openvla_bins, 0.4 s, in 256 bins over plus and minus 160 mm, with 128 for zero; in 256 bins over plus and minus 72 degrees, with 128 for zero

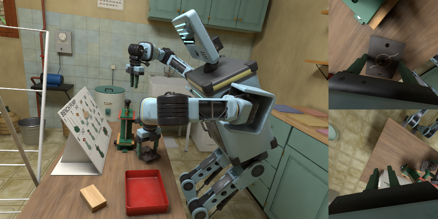R -185 -145 1198, -11 94 32, 77 29 -58, 25. L -83 205 960, -12 94 32, 78 -12 62, 85. Base. Camera 537, 11 -94 -32

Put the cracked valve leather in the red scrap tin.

128 128 128 128 128 128 57 132 131 51 126 144 134 175 128 128 128
